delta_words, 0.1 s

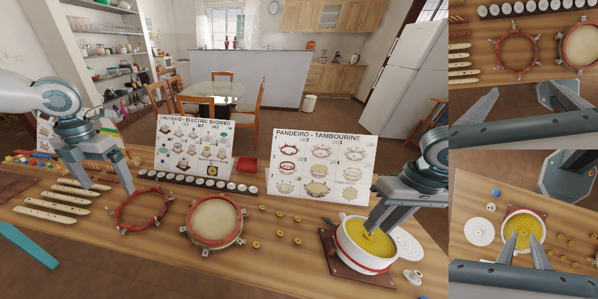R 420 420 252, 0 100 1, -100 0 7, 32. L -338 350 331, 0 100 0, 99 0 -15, 128. Base. Camera 586, 0 55 83, 100 0 0

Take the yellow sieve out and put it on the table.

R left 1 down 7 tipaway 0 L right 0 tipaway 0 B500500500
